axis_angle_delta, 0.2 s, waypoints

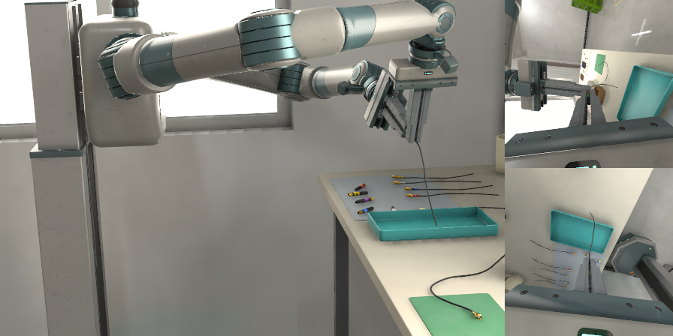R 661 -369 210, -3 30 -95, -99 -13 -1, 3. L 656 -331 215, 11 -95 -30, -29 25 -92, 8. Camera 232 -1939 563, 6 97 -25, 100 -7 -3

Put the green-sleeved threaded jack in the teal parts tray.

right position: 0.0 0.0 0.0; rotation: 0.07 -0.39 0.92 0.2; gripper: 0.0
left position: 0.0 0.1 0.1; rotation: -0.10 0.95 0.30 38.2; gripper: 0.0
